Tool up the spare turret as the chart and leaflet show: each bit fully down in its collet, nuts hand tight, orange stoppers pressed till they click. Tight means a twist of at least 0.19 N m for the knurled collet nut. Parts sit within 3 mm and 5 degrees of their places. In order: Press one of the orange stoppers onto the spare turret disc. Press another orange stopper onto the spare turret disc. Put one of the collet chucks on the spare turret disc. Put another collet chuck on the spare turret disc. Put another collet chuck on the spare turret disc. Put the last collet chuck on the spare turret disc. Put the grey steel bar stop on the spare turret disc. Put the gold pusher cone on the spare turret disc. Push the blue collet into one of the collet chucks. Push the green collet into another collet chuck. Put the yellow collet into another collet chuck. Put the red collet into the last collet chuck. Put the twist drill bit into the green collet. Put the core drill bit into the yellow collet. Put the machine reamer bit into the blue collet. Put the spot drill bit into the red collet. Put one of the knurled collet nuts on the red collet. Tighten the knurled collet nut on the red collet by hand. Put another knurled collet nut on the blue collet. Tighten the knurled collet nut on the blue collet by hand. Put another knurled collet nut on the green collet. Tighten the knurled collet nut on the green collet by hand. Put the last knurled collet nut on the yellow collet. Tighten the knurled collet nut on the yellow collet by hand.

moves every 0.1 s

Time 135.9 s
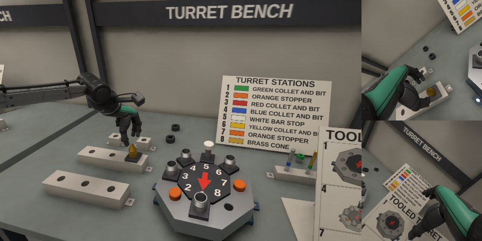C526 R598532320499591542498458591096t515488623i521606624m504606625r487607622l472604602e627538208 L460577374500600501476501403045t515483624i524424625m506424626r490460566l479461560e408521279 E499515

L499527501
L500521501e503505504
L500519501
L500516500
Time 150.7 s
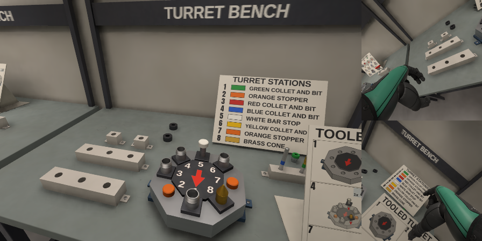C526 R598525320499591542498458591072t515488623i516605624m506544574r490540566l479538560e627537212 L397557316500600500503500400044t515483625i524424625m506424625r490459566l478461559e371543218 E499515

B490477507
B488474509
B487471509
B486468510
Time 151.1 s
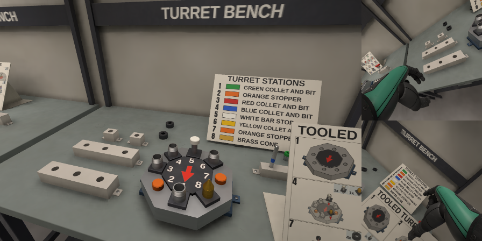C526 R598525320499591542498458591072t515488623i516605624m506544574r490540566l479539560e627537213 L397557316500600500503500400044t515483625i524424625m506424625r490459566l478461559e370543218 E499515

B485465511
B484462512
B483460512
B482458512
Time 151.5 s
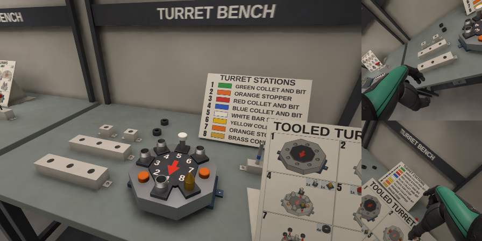C526 R598525320499591542498458591072t515488623i516605624m506544574r490540566l479539560e626537213 L397557315500600500503500400044t515483625i524424625m506424625r490459566l478461559e370543218 E499515

B481456513
B481454514
B480452515
B479450515
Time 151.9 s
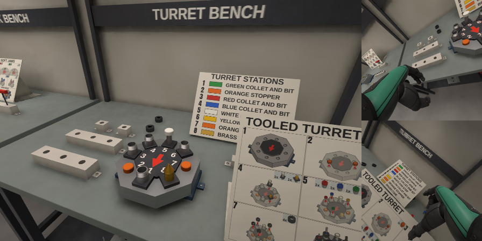C526 R598525320499591542498458591072t515488623i516605624m506544574r490540566l479539560e626537213 L397557315500600500503500400044t515483625i524424625m506424625r490459566l478461559e369543219 E499515

B478449516
B478448516
B477447516
B477446516
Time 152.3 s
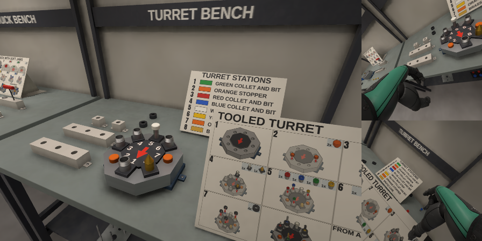C526 R598525320499591542498458591072t515488623i516605624m506544574r490540566l479539560e626537213 L397557316500600500503500400044t515483625i524424625m506424625r490459566l478461559e369543219 E499515

B477446517
B477445517
B477445517
B477445516
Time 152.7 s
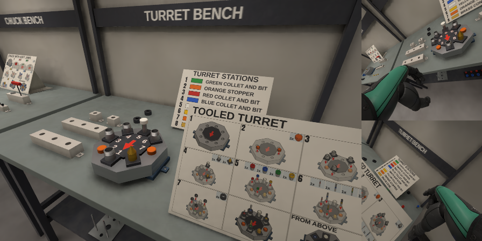C526 R598525320499591542498458591072t515488623i516605624m506544574r490540566l479539560e625537213 L397557316500600500503500400044t515483625i524424625m506424625r490459566l478461559e369543219 E499515

B477446516
B477446516
L500500500 B478447517
B478448516
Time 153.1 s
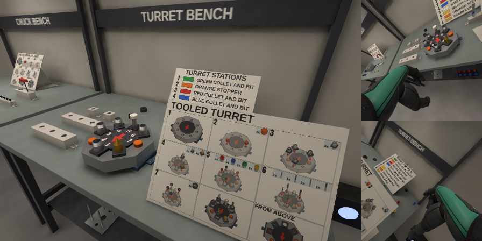C526 R598525320499591542498458591072t515488623i516605624m506544574r490540566l479539560e625537213 L397557316500600500503500400044t515483625i524424625m506424625r490459566l478461559e369543219 E499515

B478449516
B479450515
B480452515
B480454514
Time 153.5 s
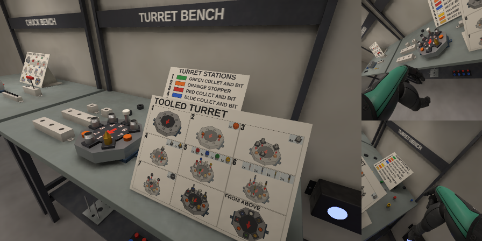C526 R598525320499591542498458591072t515488623i516605624m506544574r490540566l479539560e626537213 L397557316500600500503500400044t515483625i524424625m506424625r490459566l478461559e369543219 E499515

B481456513
B482458513
B483460512
B483462512
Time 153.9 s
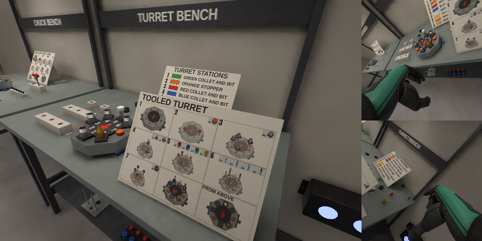C526 R598525320499591542498458591072t515488623i516605624m506544574r490540566l479539560e626537213 L397557316500600500503500400044t515483625i524424625m506424625r490459566l478461559e370543218 E499515

B485465511
B486467510
B487470509
B488473508
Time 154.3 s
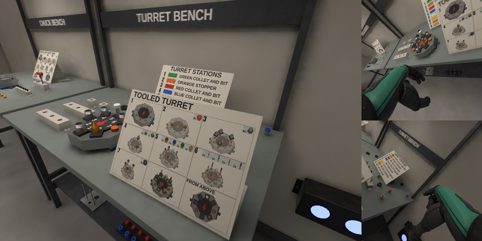C526 R598525320499591542498458591072t515488623i516605624m506544574r490540566l479539560e627537212 L397557316500600500503500400044t515483625i524424625m506424625r490459566l478461559e370543218 E499515

B490477507
B491480506
B492483505
B494486504
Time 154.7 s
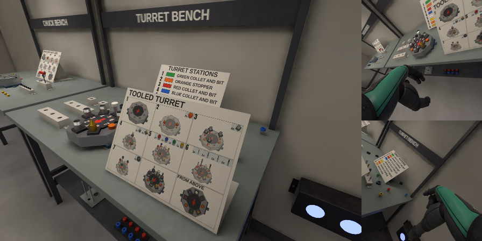C526 R598525320499591542498458591072t515488623i516605624m506544574r490540566l479539560e627537212 L397557316500600500503500400044t515483625i524424625m506424625r490459566l478461559e371543217 E499515

B496489503
B497492503
hold
B500496504
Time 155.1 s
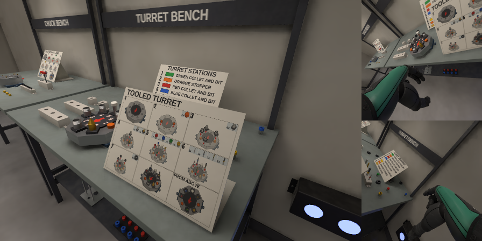C526 R598525320499591542498458591072t515488623i516605624m506544574r490540566l479539560e628537212 L397557316500600500503500400044t515483625i524424625m506424625r490459566l478461559e371543217 E499515

B501488514
B503475529
B506462544
B508452555
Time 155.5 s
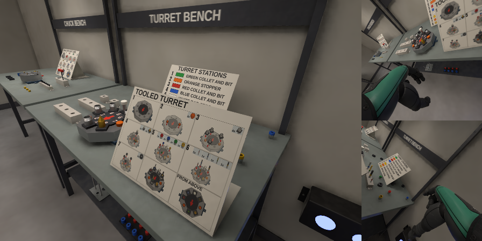C526 R598524320499591542498458591072t515488623i516605624m506544574r490540566l479539560e626537210 L397557316500600500503500400044t515483625i524424625m506424625r490459566l478461559e370543220 E499515

B510445563
B511443567
B511443567
B509448562
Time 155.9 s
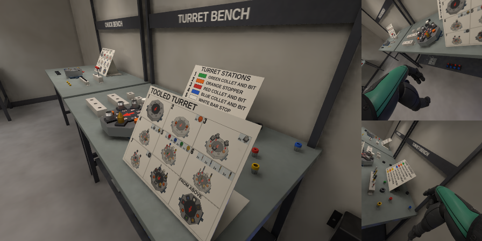C526 R598525320499591542498458591072t515488623i516605624m506544574r490540566l479539560e628537212 L397557316500600500503500400044t515483625i524424625m506424625r490459566l478461559e371543217 E499515

B507455553
B505466540
B503478525
hold
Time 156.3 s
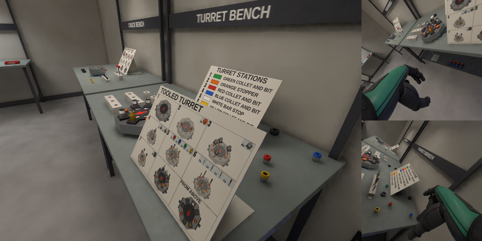C526 R598525320498591542498458591072t515488623i516605624m506544574r490540566l479539560e627537212 L397557316500600500503500400044t515483625i524424625m506424625r490459566l478461559e370543217 E499515

hold
hold
hold
hold
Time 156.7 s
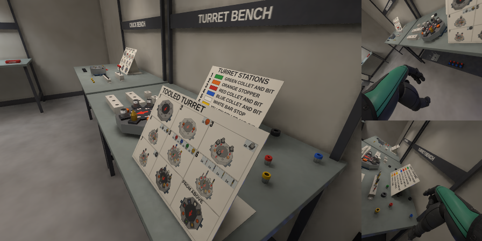C526 R598525320499591542498458591072t515488623i516605624m506544574r490540566l479539560e628537212 L397557316500600500503500400044t515483625i524424625m506424625r490459566l478461559e372543217 E499515

hold
hold
hold
R504509509498502500500t500504501i500497501
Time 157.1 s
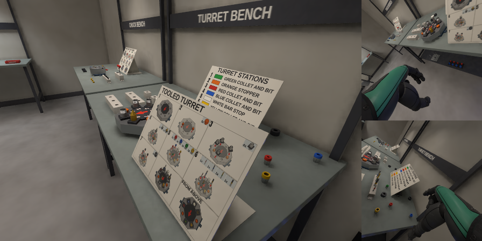C526 R598525320499591542498458591072t515488623i516605624m506544574r490540566l479539560e628537212 L397557316500600500503500400044t515483625i524424625m506424625r490459566l478461559e372543217 E499515

R510519521496505501500t500509501i500491501
R515529532494507501500t500511501i500489501
R518534537493508501500t500513500i500488500
R518537540493509502500t500512500i500488500
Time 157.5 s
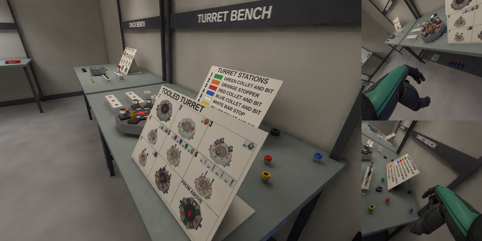C526 R604536331501594535507465594054t515500624i516593625m506544574r490540566l479539560e629536220 L397557316500600500503500400044t515483625i524424625m506424625r490459566l478461559e371543217 E499515

R519537540493509502500t500513500i500487500
R519537540493509501500t500514500i500487500
R519537540493509501500t500503500i500496500
R519538540493509501500t500513499i500488499m500500499r500500498l500500499
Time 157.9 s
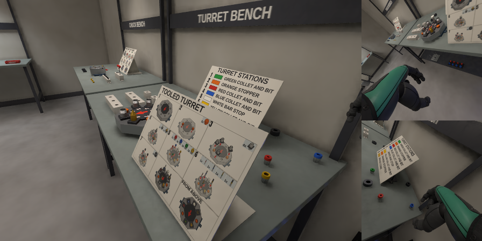C526 R612553350501597522521478595033t515513624i516579625m506544574r490540566l479539560e627538235 L397557316500600500503500400044t515483625i524424625m506424625r490459566l478461559e372543217 E499515

R519538540493509501500t500499500i500498500m500499500r500500499l501500500
R519537540493510501500t500503500i500496500r500500501
R519537540492511501500t500503500i500496500r500500501e482504544
R519536539490513501500t501523495i502478495m500500498r500500498l500500498
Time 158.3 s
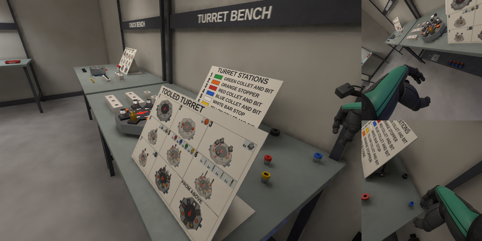C526 R619567364501599512533489594026t515517624i516574625m506543574r490540566l479539560e622541253 L397557316500600500503500400044t515483625i524424625m506424625r490459566l478461559e372543217 E499515

R518534537490514501500t500501500i499500500m500501500r500500499l499500500
R516537535493510501500t500497501r500500501
R515537532497505500500r500500501l500500501
R512533524499502499500r500500501
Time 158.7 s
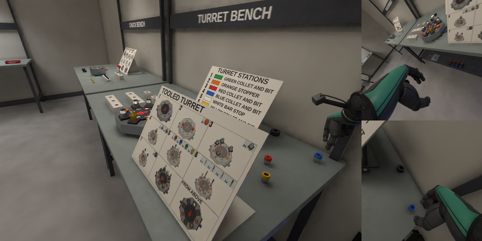C526 R627584380500600500546500589023t515521625i515573625m506544574r490540566l478539559e609543272 L397558316500600500503500400044t515483625i524424625m506424625r490459566l478461559e372543217 E499515

R508525515500502499500
R504513508
R502504503
hold
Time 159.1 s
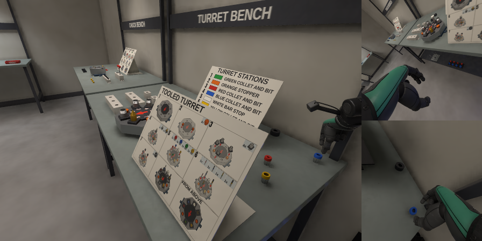C526 R628590383500600500547500588024t515520625i515574625m506544574r490540566l478539559e603544277 L397557316500600500503500400044t515483625i524424625m506424625r490459566l478461559e372543217 E499515

hold
hold
R499510501
R498520502500499500500
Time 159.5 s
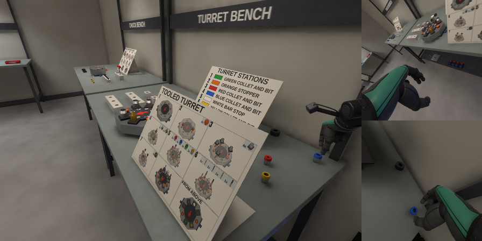C526 R628592383500600500547500588024t515520625i515574625m506544574r490540566l478539559e603545277 L397557316500600500503500400044t515483625i524424625m506424625r490459566l478461559e372543217 E499515

R498523501
R499518501
R500510500
hold
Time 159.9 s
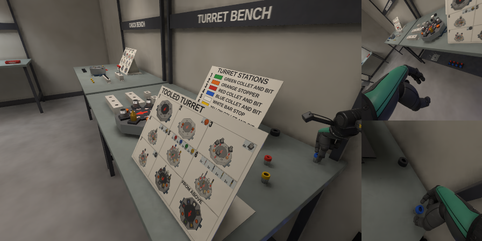C526 R628599383500600500546500589024t515520625i515574625m506544574r490540566l478539559e601548278 L397557316500600500503500400044t515483625i524424625m506424625r490459566l478461559e372543217 E499515

hold
R500500500
hold
Rt500507500i500496501
hold
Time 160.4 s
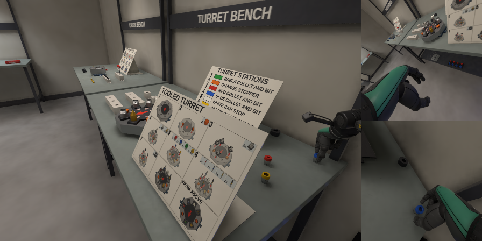C526 R628599383500600500546500589023t515521625i515573625m506544574r490540566l478539559e601548278 L397557316500600500503500400044t515483625i524424625m506424625r490459566l478461559e372543217 E499515

Ri500495500
Rt500505500i500493500
Rt500505500i500493500
Ri500494500
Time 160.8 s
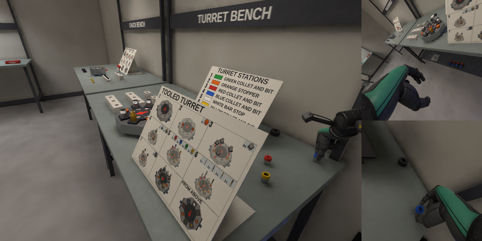C526 R628599383500600500546500589012t515529625i515566626m506544574r490540566l478539559e601548278 L397557316500600500503500400044t515483625i524424625m506424625r490459566l478461559e372543217 E499515

Rt499505500i500495500
Rt500503499i501494498
Rt501508497i502489497m500500498r500500498l501500498
Rt501513496i502485495m500500497r500500497
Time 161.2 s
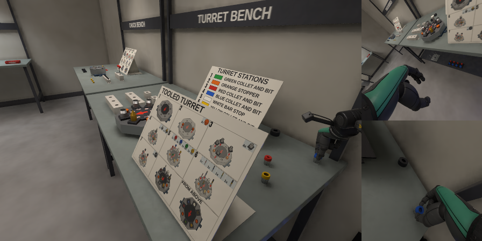C526 R628599383500600500546500589010t515529625i515564626m506544574r490540566l479539559e601548278 L397558316500600500503500400044t515483625i524424625m506424625r490459566l478461559e372543217 E499515

R499493497l501500497
R496482492t502514496m500500497r500500497
R492472481500498501500t501514496m500500497r500500497l501500498
R486469468500496501500t500505499i500496499m500500497r500500497l500500498
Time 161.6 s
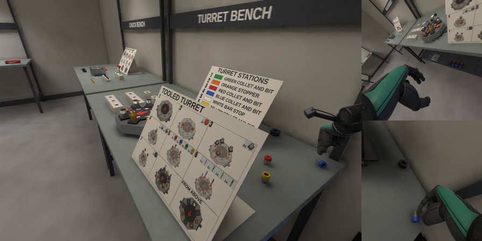C526 R627594381501600500546499589000t516540622i517552622m506544570r490540563l479539556e607546273 L397558316500600500503500400044t515483625i524424625m506424625r490459566l478461559e372543217 E499515

R482470459500493500500t500503499i501496499m500500497r500500497l500500498
R483477463499491500500t499496503i499505503m500499505r500500505l500500504
R490488480499493501500t499498502i499504503
Rt499499502i499502502
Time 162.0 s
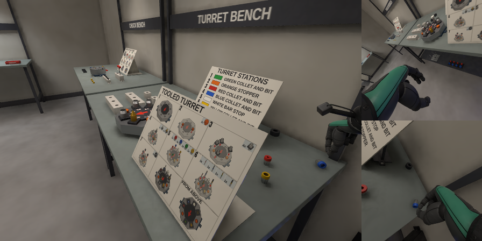C526 R620583367501600501537499593000t515538624i516556625m506543572r490539565l479539558e618544259 L397557316500600500503500400044t515483625i524424625m506424625r490459566l478461559e372543217 E499515

Rt500504501i500497501
Ri501495500
Rt500502500
Rt500507497i501492497m500500499r500501499
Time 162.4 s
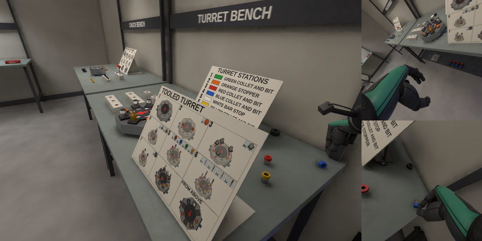C526 R620583367500600500536500593000t515540625i517553626m506543574r490540566l479539559e618544259 L397557316500600500503500400044t515483625i524424625m506424625r490459566l478461559e372543217 E499515

R499499500500500501500t501512496i502488496m500500497r500500497l500500497
R496499501502501504500t501514495i502487495
R491498501504502509500t501505499i501495499m500500497r500500497
R486496502506504515500i501496499m500500497r500500497l500500498
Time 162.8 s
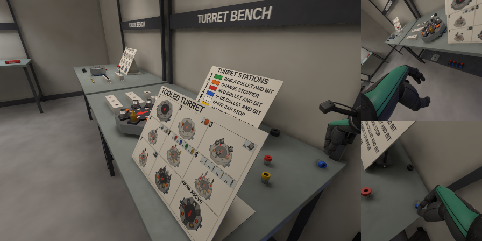C526 R618583367494600503537500593000t515542624i516552626m506543571r490540563l479539557e619544258 L397558316500600500503500400044t515483625i524424625m506424625r490459566l478461559e372543217 E499515

R481492503507505521500t501504498m500500497l500500498
R477487504509507527500r500501498l500501498e505499491
R475480504510509532500l500501500e507496486
R474472503511511537500
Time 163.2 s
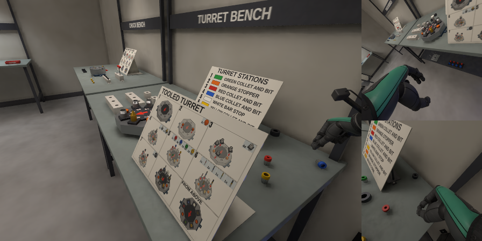C526 R607577369460590517546504589000t515541624i517552626m506543568r490541560l478540555e621544254 L397558316500600500503500400044t515483625i524424625m506424625r490459566l478461559e372543217 E499515

R476464502511512542500
R481455502510514547500
R488447501509515550500
R496442499508516553500i500497499l501500500e507496482
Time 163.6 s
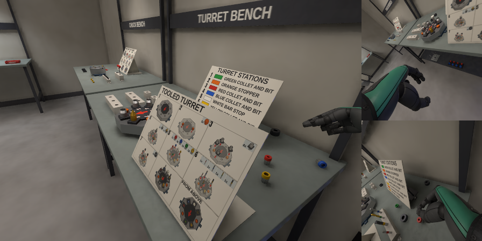C526 R597558371420546539554525581000t515541624i517552626m506543568r490541560l478541555e624544247 L397557316500600500503500400044t515483625i524424625m506424625r490459566l478461559e372543217 E499515

R505439497507516554500e507494480
R516439495505516555500m500501500e507492480
R524444493504515555500t500505498
R532449491503515553500
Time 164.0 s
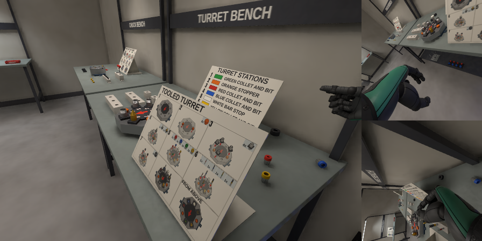C526 R603530370423477559538557572000t515540624i517551626m506544568r490541560l479541555e627541239 L397557315500600500503500400044t515483625i524424625m506424625r490459566l478461559e372543217 E499515

R536458490502513551500t500505498i501498499
R538465489501512548500
R537474489500510543500t501505498
R533481489500509538500t500504499i500501500m500500501r499500501
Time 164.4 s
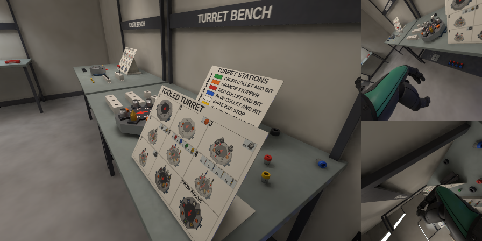C526 R620514366466437570505573569000t514539624i518550625m506544568r491541560l479541555e628539232 L397557316500600500503500400044t515483625i524424625m506424625r490459566l478461559e372543217 E499515

R529487490500508533500i500501500m500499502l500499501
R524491492500506527500r500500502
R519495493500504520500t500504498
R512497496500503513500i500502500m500500501l500500501
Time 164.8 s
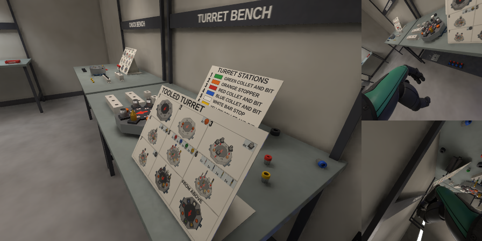C526 R631510363498430571483571569000t514539624i518550625m506543570r490541562l479540556e628538228 L397557315500600500503500400044t515483625i524424625m506424625r490459566l478461559e372543217 E499515

R506498498500502506500r500500501
Rt500506498i500500499
R500499499500500500500m500500499r500500499l501500499
hold
